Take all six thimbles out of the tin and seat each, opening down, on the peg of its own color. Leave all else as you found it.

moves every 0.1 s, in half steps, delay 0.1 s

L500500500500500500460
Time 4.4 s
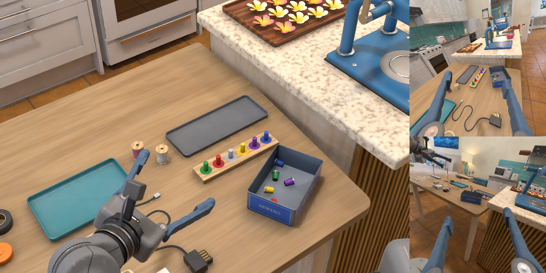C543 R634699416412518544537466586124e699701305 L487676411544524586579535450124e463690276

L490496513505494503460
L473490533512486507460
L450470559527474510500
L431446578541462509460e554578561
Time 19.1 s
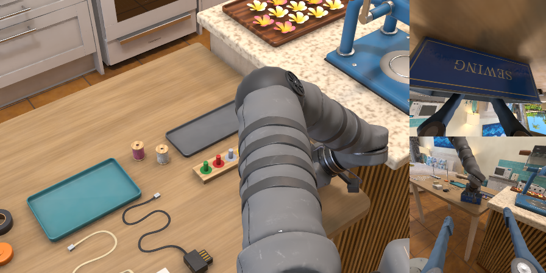C543 R634699416412518544537466586124e699701305 L530731453433571521467497406014e523629405

hold
L500502500500500500496
L498502499500500500505
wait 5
L503488499506496487500
L506472499511492471500
L508450502519482450500
L510438504522476434500
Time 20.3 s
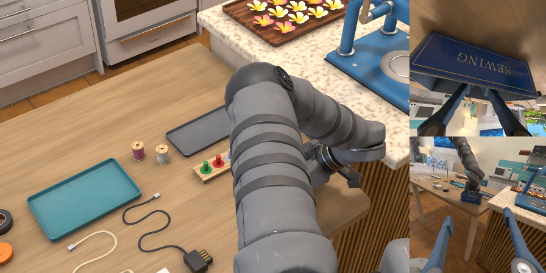C543 R634699416412518544537466586124e699701305 L531729452439576522469503405014e519627405

L508432514525466424500
L501434524527462418500
L490448543525458417500
L478466555524456414500
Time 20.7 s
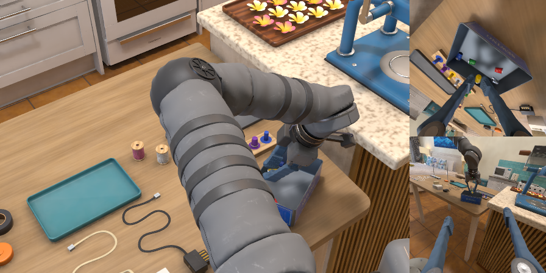C543 R634699416412518544537466586124e699701305 L532719455470592526493525403014e493620399

L470486564523454413500
L464500570523454413500
L462510570524454411500
L460516569524458411500
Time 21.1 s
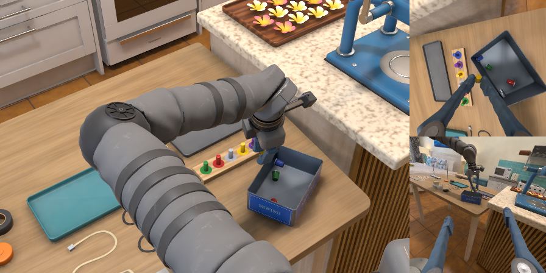C543 R634699416412518544537466586124e699701305 L528716465507594534531531410014e469630387

L460518569522462410500
L461518568521468412500
L461518563517474423500
L465516554514480438500
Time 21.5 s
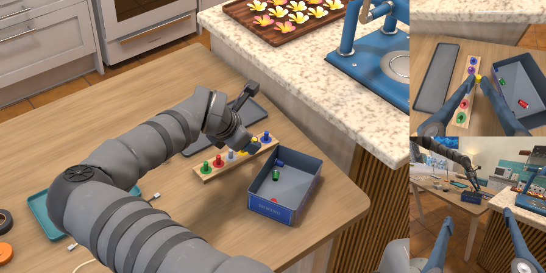C543 R634699416412518544537466586124e699701305 L523719476542577548561516422014e457647375

L475510536510488461500
hold
L496502507
L499502502
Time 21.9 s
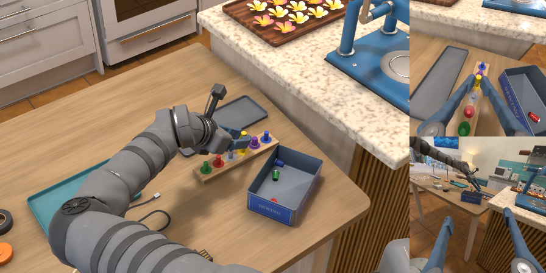C543 R634699416412518544537466586124e699701305 L519720481554564555568506427014e456658370

hold
hold
L501512498495500492500
L501522498492502486500
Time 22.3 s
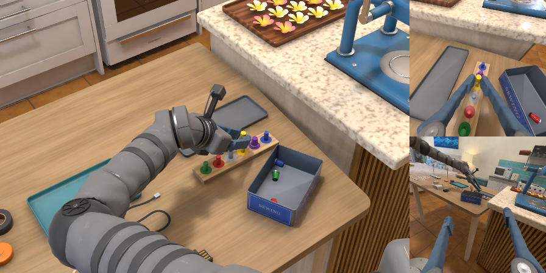C543 R634699416412518544537466586124e699701305 L519721481554564555568506427014e456659369

L501528498
L500526500
L500528500499500497500
L500530500
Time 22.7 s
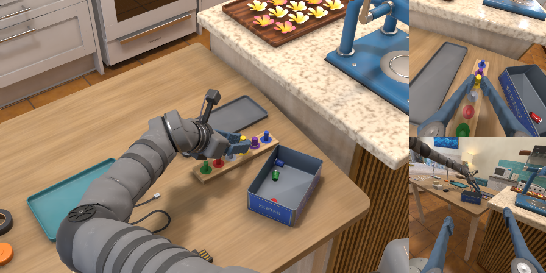C543 R634699416412518544537466586124e699701305 L519725481558562553568499427014e458663370

L500524500
L500512500
hold
hold
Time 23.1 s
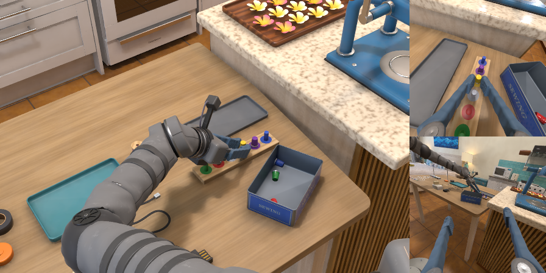C543 R634699416412518544537466586124e699701305 L519728481558562553568499427014e459665370

hold
L500500500500500500510
L500500500500500500509
hold
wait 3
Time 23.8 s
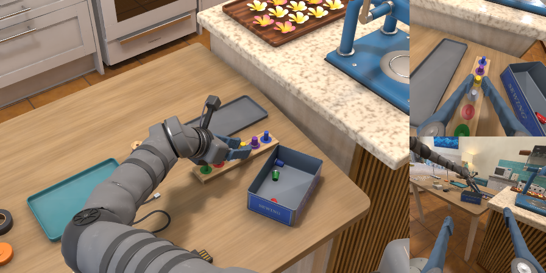C543 R634699416412518544537466586124e699701305 L519728481558562553568499427023e459665370

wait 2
L499486497486498501500
L502468492468496502500
L510444476442490507500
L517434454422484513500
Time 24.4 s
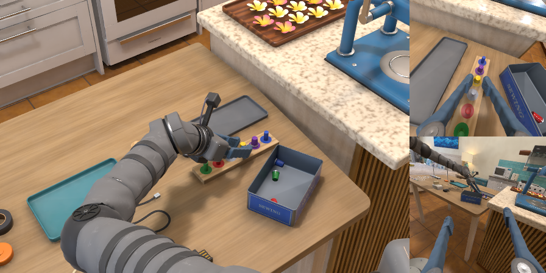C543 R634699416412518544537466586124e699701305 L519727481558565549569494427023e459662371

L525436429409478519500
L531446411403472528500
L536458400404468535500
L539466395404466542500
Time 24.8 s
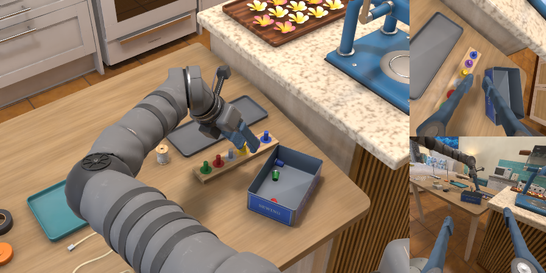C543 R634699416412518544537466586124e699701305 L523717471548585520577470444023e463645381

L540474393407466549500
L541478394411464553500
L540488396416466561500
L537498401423468565500
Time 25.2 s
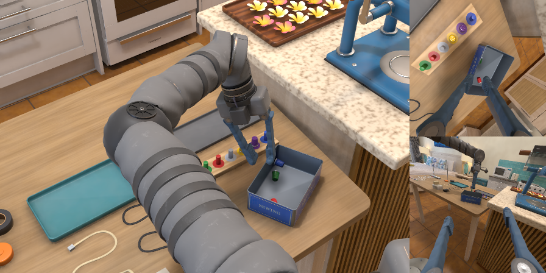C543 R634699416412518544537466586124e699701305 L529712454526594479593470478023e478633394

L528516423435474561500
L517528449450480551500
L508526475470488533500
hold
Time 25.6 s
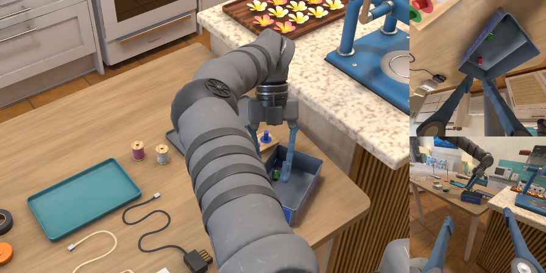C543 R634699416412518544537466586124e699701305 L533714441502584446600498501023e502632403

hold
hold
L501502498499500502500
hold
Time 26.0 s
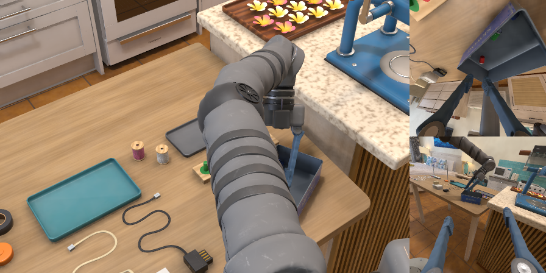C543 R634699416412518544537466586124e699701305 L534716440497581441600506503023e509635404

hold
hold
L503520502
L507540504498502499500
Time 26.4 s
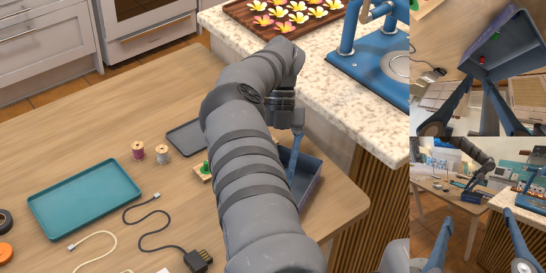C543 R634699416412518544537466586124e699701305 L534716439497581441600507503023e509635404

L506560501
L501566498
L498562496
L498552496
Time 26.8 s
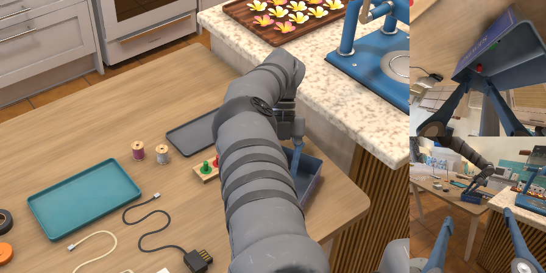C543 R634699416412518544537466586124e699701305 L535725439497580440600506503023e514642404

L499536497
L500524500
L500514500
hold
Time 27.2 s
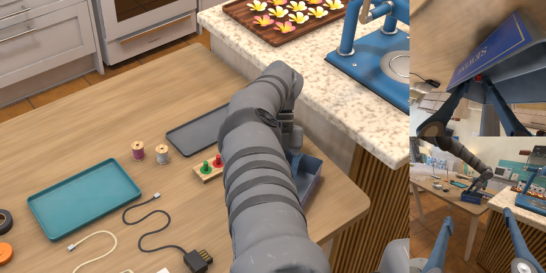C543 R634699416412518544537466586124e699701305 L535731439497580440600506503023e516647404

L500502500
L500502500500500500487
hold
hold
hold
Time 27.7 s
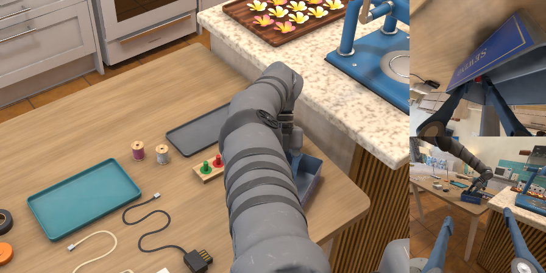C543 R634699416412518544537466586124e699701305 L535731439497580440600506503023e516647403

hold
hold
L500500500502500501494
L500500500502500501504
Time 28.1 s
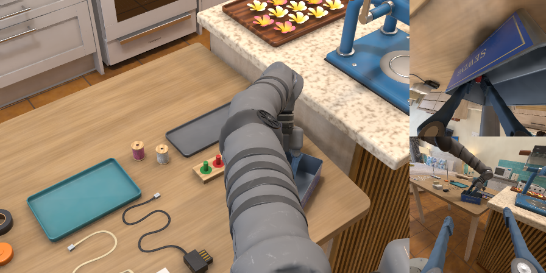C543 R634699416412518544537466586124e699701305 L535731439497580440600506503015e517648403

hold
hold
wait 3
L500486504510504487500
L503466511524510472500
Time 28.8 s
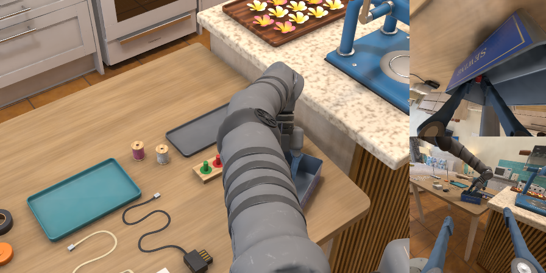C543 R634699416412518544537466586124e699701305 L535731439496581441600506503015e516647404

L504440521542516455500
L506422529557520446500
L493416542568524439500
L474420557578526438500
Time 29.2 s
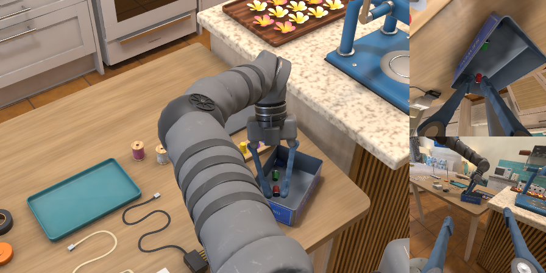C543 R634699416412518544537466586124e699701305 L535723442511591461598484491015e494637400

L448442569585530442500
L429468578591530448500
L416494580595530455500
L409510580600526460500
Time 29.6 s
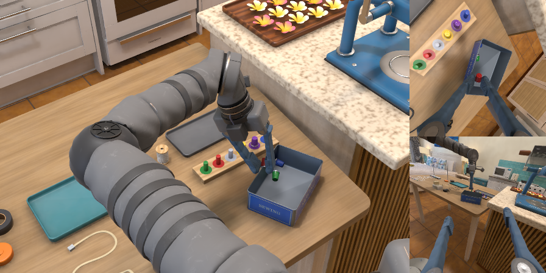C543 R634699416412518544537466586124e699701305 L527714453538593501586465463015e465636384

L404518580604524468500
L404524577606520476500
L410528567597512484500
L424530555579506490500
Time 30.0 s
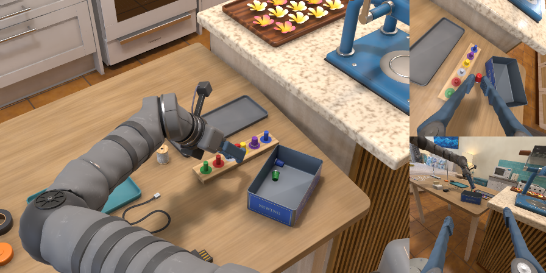C543 R634699416412518544537466586124e699701305 L513717466556572541573481434015e449649365

L446524535553500495500
L470516519529500499500
hold
L497504501504500500500
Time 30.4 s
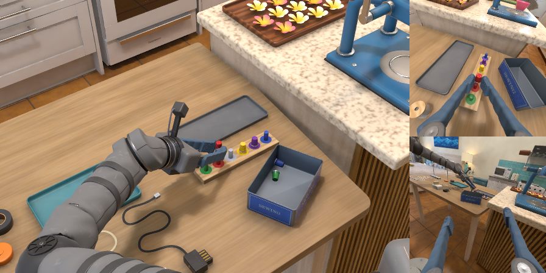C543 R634699416412518544537466586124e699701305 L504720472559555559571498430015e447661355

hold
hold
hold
L500516500501498503500
L500530500
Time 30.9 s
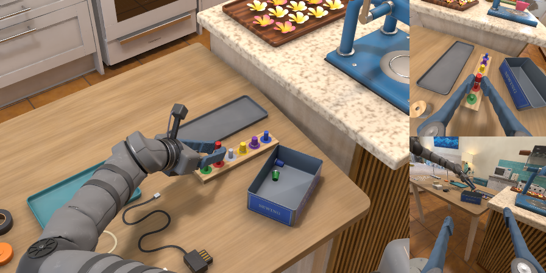C543 R634699416412518544537466586124e699701305 L504720472559554560571499430015e447662355

L502536501
L500530500501500503500
L500524500
L500522500
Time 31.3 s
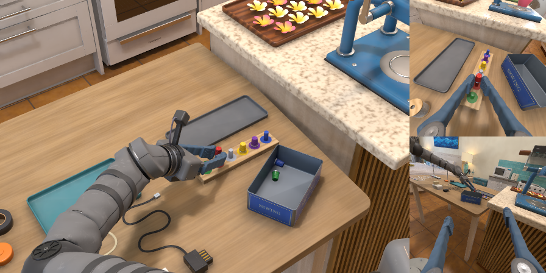C543 R634699416412518544537466586124e699701305 L504725472558555560572500430015e448664355

L500518500
L500510500
hold
hold
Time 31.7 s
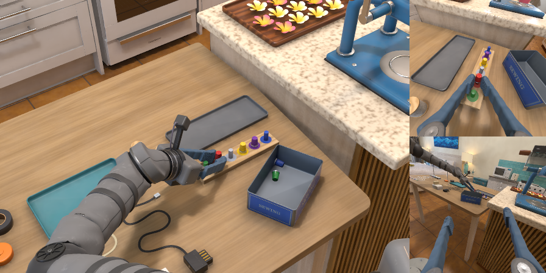C543 R634699416412518544537466586124e699701305 L504728472558555560572501430015e449666355

L500500500500500500510
L500500500500500500508
hold
hold
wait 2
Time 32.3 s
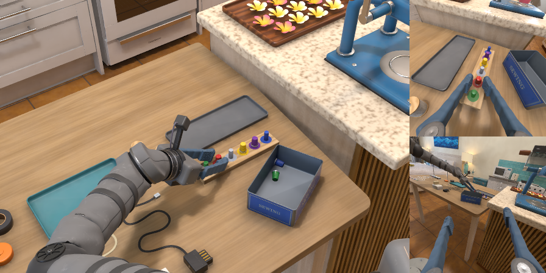C543 R634699416412518544537466586124e699701305 L504728472558555560572501430024e449666355

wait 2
L503478499499504509500
L508456495496510521500
L523442489493522542500
L541444478487532563500
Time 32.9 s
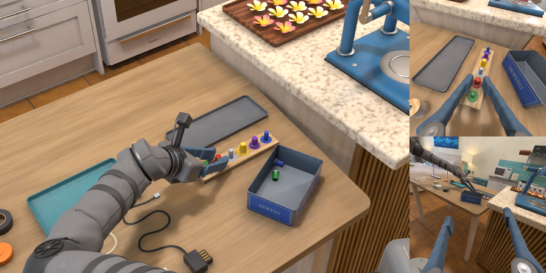C543 R634699416412518544537466586124e699701305 L505725471557558559570503429023e448663356

L556458471482544578500
L566472465478550585490e549386603
L571484464471556585500
L577490463466562582500
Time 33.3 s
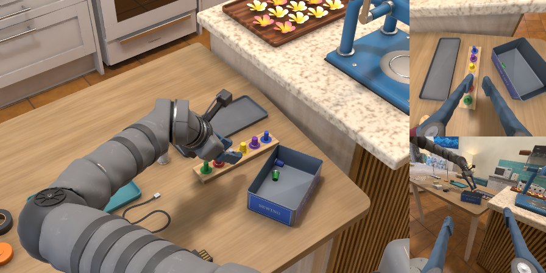C543 R634699416412518544537466586124e699701305 L513718467541580543549520415023e450646367

L579494464460566576500
L579496464457566570500
L572500467459558559500
L563504470464548544500
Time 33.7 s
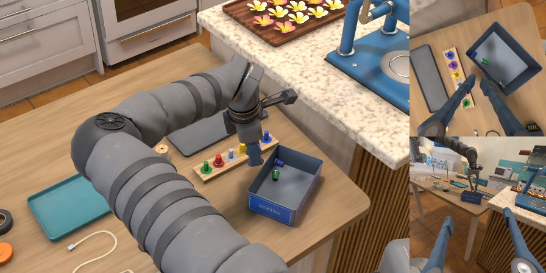C543 R634699416412518544537466586124e699701305 L526717461512598515507514401013e469631388

L542504481476530528500
hold
hold
hold
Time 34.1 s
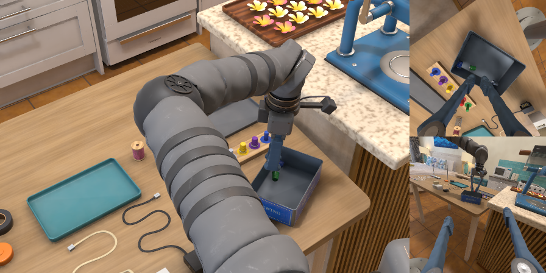C543 R634699416412518544537466586124e699701305 L534717458494600499485498401013e487626398

hold
L504520498502502497500
L508542495505502496500
L505560496505502496500
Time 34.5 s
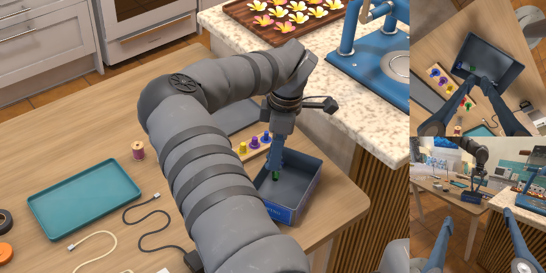C543 R634699416412518544537466586124e699701305 L534718458494600499484498401013e488626398

L503564499504502498500
L499554502
L499540502
L499522502
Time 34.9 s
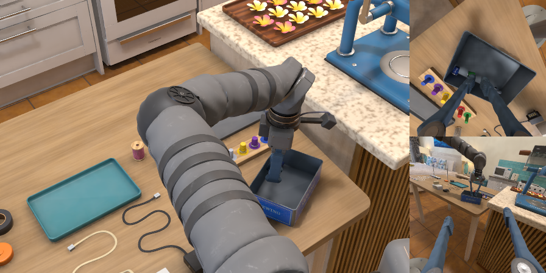C543 R634699416412518544537466586124e699701305 L535728457495600501483500402013e487632398

hold
hold
hold
hold
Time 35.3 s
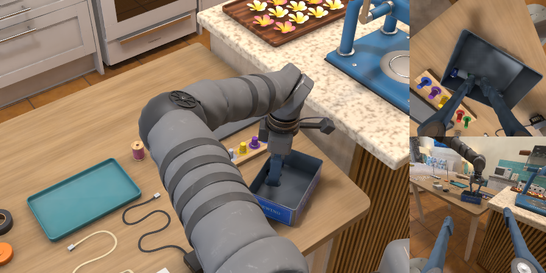C543 R634699416412518544537466586124e699701305 L535730458496600501482500402013e488634398

L510504499500500500503
L518506497500500500503
L526506495500500500503
L529508494500500500503
L529508494
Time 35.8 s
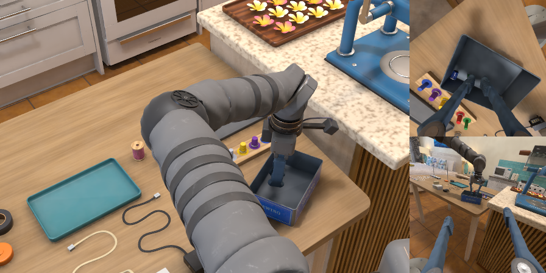C543 R634699416412518544537466586124e699701305 L537730457496600502483501402015e489634398

L529508494
L530510493
L529510494
L522502495
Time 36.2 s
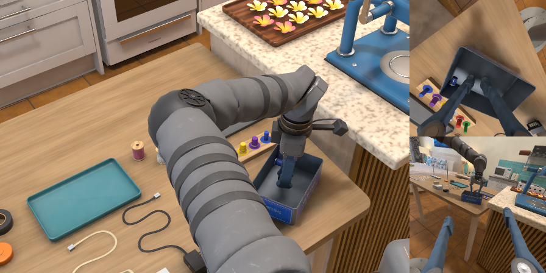C543 R634699416412518544537466586124e699701305 L542730457495600502483501402015e491634399

L513494498500504500500
L503490502505522496500
L497488505512544496500
L491492511524576496500
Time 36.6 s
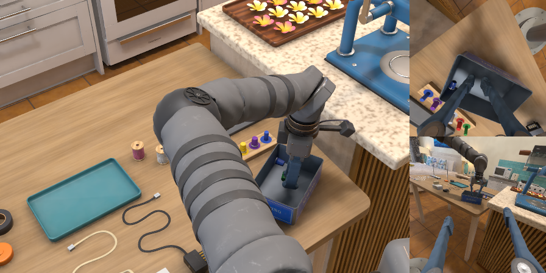C543 R634699416412518544537466586124e699701305 L545730456496600502480502402016e492634400

L490494517533600497500
L491494518539614501500
L493494519544618508507
L494494517549618516500
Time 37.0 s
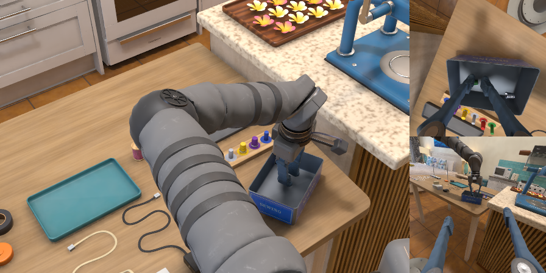C543 R634699416412518544537466586124e699701305 L543729458503598519436516425016e483632396

L496494514550616521500
L495492511553612528500
L496492510556606532500
L496494507551592531500
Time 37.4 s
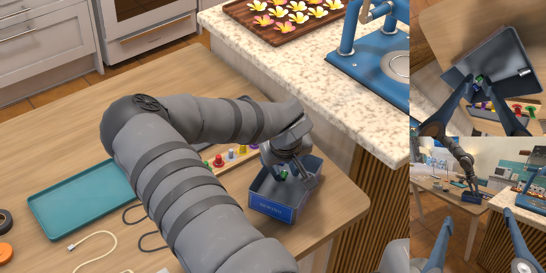C543 R634699416412518544537466586124e699701305 L542727461513590541403519487023e474629391

L497496505542572528500
L499498502528544519500
hold
hold
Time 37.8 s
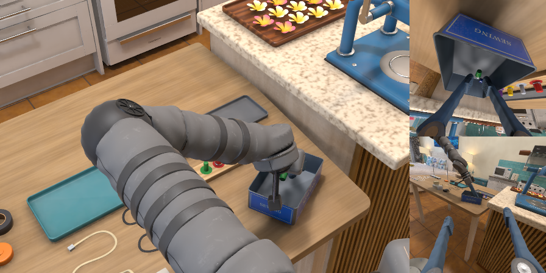C543 R634699416412518544537466586124e699701305 L541727462521581556406500534023e469629388

hold
L500500500500500500500
hold
L501504503
L502508508
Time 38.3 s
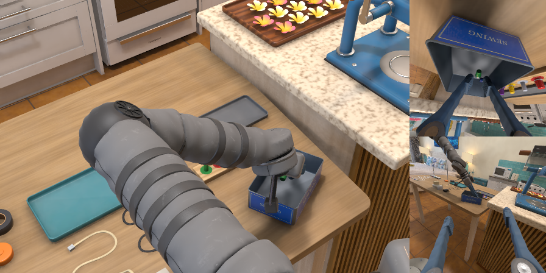C543 R634699416412518544537466586124e699701305 L541727462521580557407498537023e469629387

L504516509
L503522507499500497500
L502524501
L499522502
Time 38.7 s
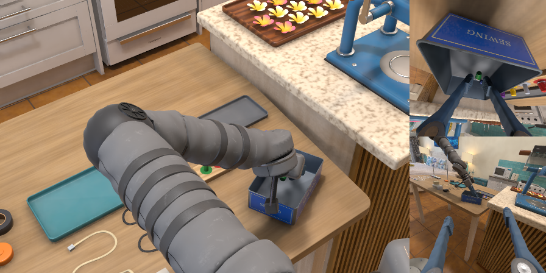C543 R634699416412518544537466586124e699701305 L542729463521580557407499537023e470631388

L499514502500500500500
hold
hold
L500502500
L500502500500500500488
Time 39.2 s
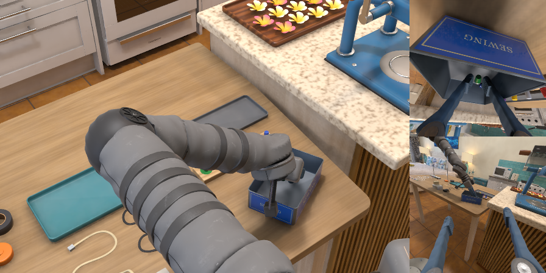C543 R634699416412518544537466586124e699701305 L542732464522580557407499537023e470633388

hold
hold
hold
hold
hold
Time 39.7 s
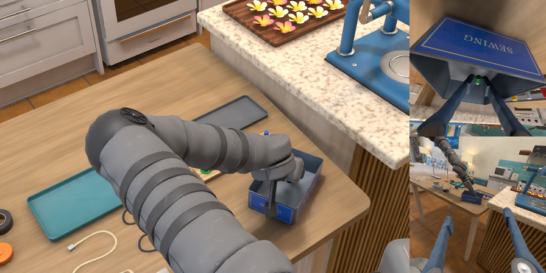C543 R634699416412518544537466586124e699701305 L542732463522580557407499537014e470633388

L500500500500500500495
hold
hold
L498474492500494496500
L496446483498484487500
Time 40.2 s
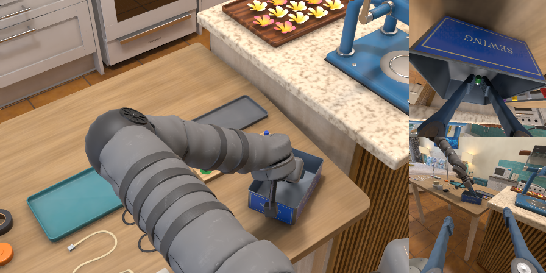C543 R634699416412518544537466586124e699701305 L542732463522580557407499537014e470633388

L488420478491458464500
L476414478484432438500
L456424487479412419500
L438440495477404411500
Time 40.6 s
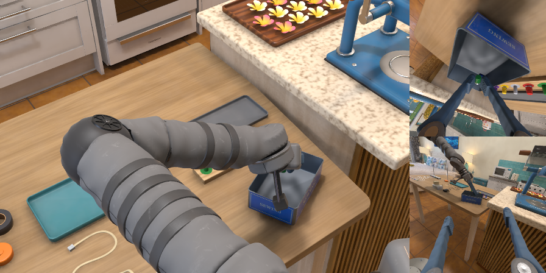C543 R634699416412518544537466586124e699701305 L540720460524578558403521512014e463632383

L424464505475404407500
L417482510472404403500e433556410
L413496515471406402500
L413504515469408401500
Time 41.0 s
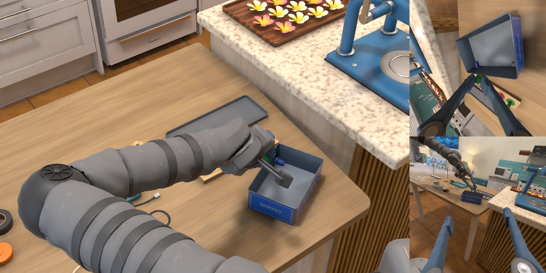C543 R634699416412518544537466586124e699701305 L528713461530572562436564458014e450640368

L415510516466412402500
L417516517465414401500
L420518519463414400500
L423520518461416399500
